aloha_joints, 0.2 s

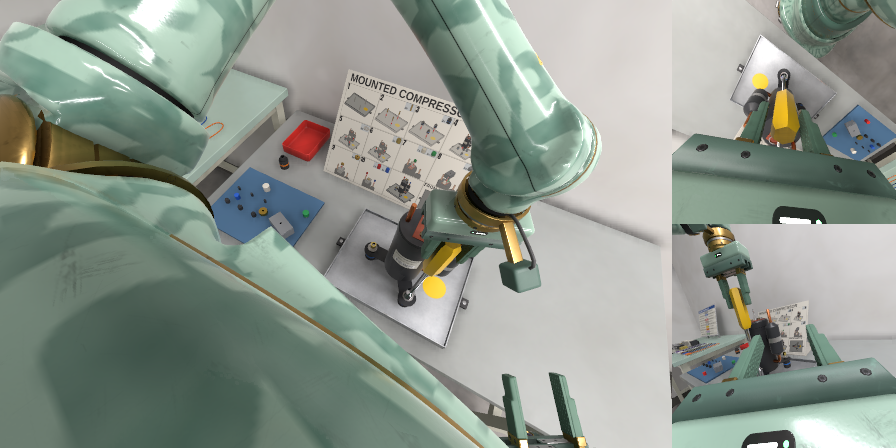R joints -34 12 3 113 150 -62 74, 293 -162 215, 68 69 25, 71 -70 1, 60. L joints 120 15 -119 121 121 -71 152, 331 46 295, 0 1 -100, -58 81 1, 42. Torso joints 403. Base. Head 44 59. Camera 93 47 664, 37 36 -86, 69 -72 0
[2.089, 0.263, -2.074, 2.116, 2.120, -1.237, 2.647, 0.39, -0.591, 0.201, 0.061, 1.969, 2.626, -1.080, 1.291, 0.55, 0.403, 0.000, 0.000, 0.000, 0.768, 1.030]

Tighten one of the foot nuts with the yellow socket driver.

[2.089, 0.262, -2.074, 2.114, 2.119, -1.237, 2.647, 0.36, -0.591, 0.201, 0.061, 1.969, 2.626, -1.080, 1.291, 0.55, 0.403, 0.000, 0.000, 0.000, 0.766, 1.029]
